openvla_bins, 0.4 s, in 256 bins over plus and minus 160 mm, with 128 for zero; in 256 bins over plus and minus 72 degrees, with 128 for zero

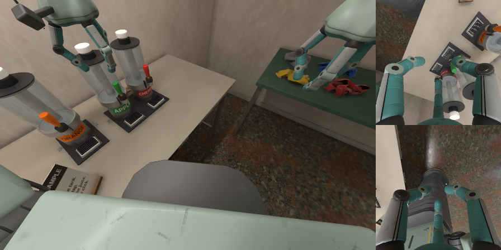R 286 -105 294, 0 59 81, 50 70 -51, 32, tips 0 -24 147, 21 12 146, -21 12 146. L -230 -165 331, 0 58 82, -90 36 -26, 61, tips 0 38 146, 34 -20 146, -34 -19 146. Base. Camera 1389, 0 -59 -81

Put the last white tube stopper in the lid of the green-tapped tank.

128 128 128 128 128 128 57 128 128 128 128 128 128 128 128 128 136 135 123 128 129 129 111 128 128 128 128 128 128 128 128 128 128 128 128
